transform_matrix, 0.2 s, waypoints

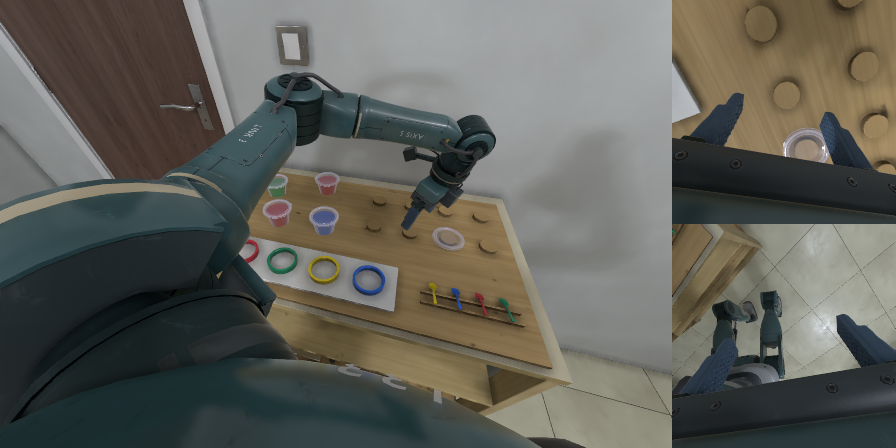R 281 -265 337, 0 0 -100, 0 -100 0, 110. L 535 225 85, 0 23 -97, 100 -5 -1, 85. Base. Head 45 43. Camera 88 59 462, 52 52 -68, 71 -71 0
right matrix: 1.000 0.000 0.001 0.281 0.000 -1.000 -0.001 -0.265 0.001 0.001 -1.000 0.337; gripper: 0.110
left matrix: 0.054 0.999 0.002 0.535 0.972 -0.053 0.228 0.225 0.228 -0.011 -0.974 0.085; gripper: 0.085
base: 0.000 0.000 0.000
head: 0.786 0.752

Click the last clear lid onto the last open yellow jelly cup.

right matrix: 1.000 0.000 0.001 0.281 0.000 -1.000 0.000 -0.265 0.001 0.000 -1.000 0.337
left matrix: 0.098 0.995 0.019 0.568 0.964 -0.099 0.245 0.178 0.246 -0.006 -0.969 0.082
